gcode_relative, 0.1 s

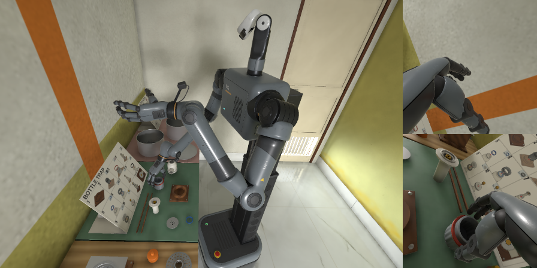R 485 -169 56, 0 1 -100, 86 50 0, 72, tips 16 2 124, 28 90 125, 6 91 125, -13 40 66. L 536 15 679, 51 -85 14, -85 -48 22, 96, tips 17 13 122, 29 -106 123, 6 -107 125, -18 -107 121. Base. Camera 501 663 930, -28 -79 -54, -95 30 4

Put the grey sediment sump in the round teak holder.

T1 G91 G1 X-1.1 Y0.2 Z-0.1 A0.0 B0.0 C0.0 S70.6
T1 M100 (thumb) 0.4 2.5 0.0
T1 M100 (index) -0.2 -2.1 0.0
T1 M100 (middle) 0.0 -2.9 0.0
